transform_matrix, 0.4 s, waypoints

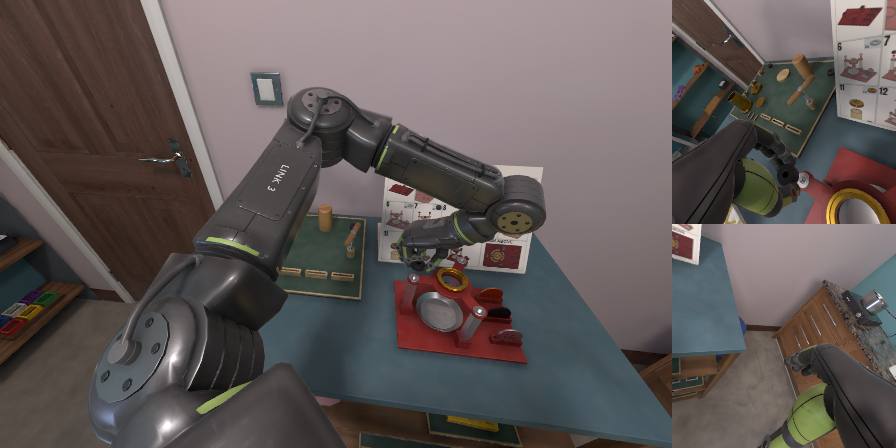R 423 -296 251, 0 0 -100, 100 0 0, 96, tips 15 -12 123, 21 106 124, 4 106 125, -13 107 122, -28 104 102. L 443 243 181, -1 0 -100, 22 -98 0, 18, tips 15 -29 124, 24 -62 125, 6 -63 125, -10 -42 56, -22 -42 51. Base. Head 51 38. Camera 77 66 574, 50 61 -62, 77 -63 0
right matrix: 0.000 1.000 -0.002 0.423 1.000 0.000 0.001 -0.296 0.001 -0.002 -1.000 0.251; gripper: 0.096; thumb: 0.015 -0.012 0.123; index: 0.021 0.106 0.124; middle: 0.004 0.106 0.125; ring: -0.013 0.107 0.122; little: -0.028 0.104 0.102
left matrix: 0.976 0.216 -0.006 0.443 0.217 -0.976 0.000 0.243 -0.006 -0.002 -1.000 0.181; gripper: 0.018; thumb: 0.015 -0.029 0.124; index: 0.024 -0.062 0.125; middle: 0.006 -0.063 0.125; ring: -0.010 -0.042 0.056; little: -0.022 -0.042 0.051
base: 0.000 0.000 0.000
head: 0.886 0.665

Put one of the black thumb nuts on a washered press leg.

right matrix: 0.000 1.000 -0.002 0.423 1.000 0.000 0.002 -0.296 0.002 -0.002 -1.000 0.251
left matrix: 0.976 0.216 -0.006 0.444 0.216 -0.977 0.000 0.244 -0.006 -0.002 -1.000 0.170; gripper: 0.003; thumb: 0.017 -0.046 0.119; index: 0.023 -0.052 0.123; middle: 0.006 -0.056 0.122; ring: -0.010 -0.042 0.057; little: -0.021 -0.041 0.051
